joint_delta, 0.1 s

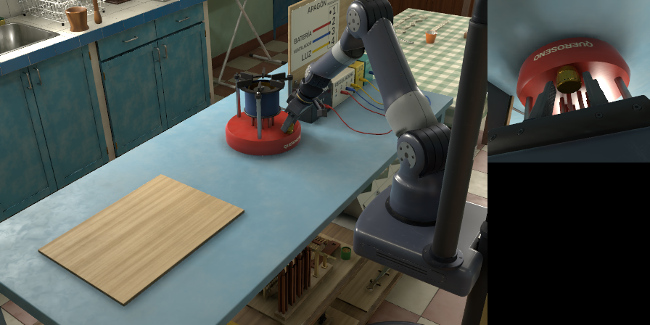R joints 29 51 79 31 29 -56, 604 -233 85, 46 3 -89, -6 100 0, 45. Torso joints 535. Base. Camera -326 1210 970, 53 -68 -51, -80 -60 -4

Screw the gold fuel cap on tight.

R533535426543649240500 B500500500
